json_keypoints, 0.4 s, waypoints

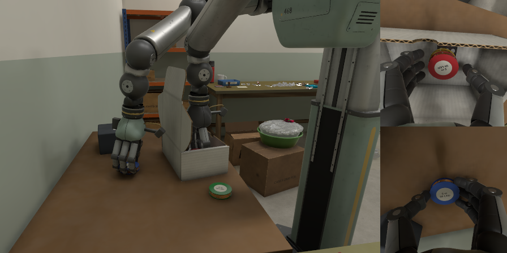R 648 -42 21, 10 -6 -99, 49 87 0, 51, tips 0 -33 144, 23 26 145, 0 36 147, -23 29 146. L 445 -19 44, 0 -1 -100, 0 100 -1, 70, tips 0 45 145, 23 -42 147, 0 -43 147, -23 -43 146. Base. Camera 693 623 340, -31 -90 -30, -95 33 1
{"right": {"points": [635.9, -34.6, 140.4, 631.0, -72.8, 21.4, 665.5, -11.3, 21.2], "thumb": [0.0, -32.7, 144.4], "index": [23.0, 26.5, 145.2], "middle": [0.0, 35.5, 146.7], "ring": [-23.0, 28.8, 145.9]}, "left": {"points": [445.1, -18.1, 164.4, 444.8, 25.9, 44.1, 444.8, -63.7, 44.7], "thumb": [0.0, 44.6, 145.2], "index": [23.0, -42.1, 146.8], "middle": [0.0, -42.6, 146.9], "ring": [-23.0, -42.6, 146.4]}, "base": [0.0, 0.0, 0.000]}

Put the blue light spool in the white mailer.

{"right": {"points": [633.0, -34.2, 215.7, 631.1, -65.8, 96.6, 659.5, -17.9, 96.5], "thumb": [0.0, -22.7, 142.4], "index": [23.0, 26.5, 145.8], "middle": [0.0, 23.0, 144.7], "ring": [-23.0, 25.3, 145.1]}, "left": {"points": [441.4, -15.8, 225.5, 442.0, 16.9, 105.5, 440.8, -48.4, 105.5], "thumb": [0.0, 31.5, 145.2], "index": [23.0, -28.8, 146.8], "middle": [0.0, -29.2, 147.0], "ring": [-23.0, -29.2, 146.4]}}
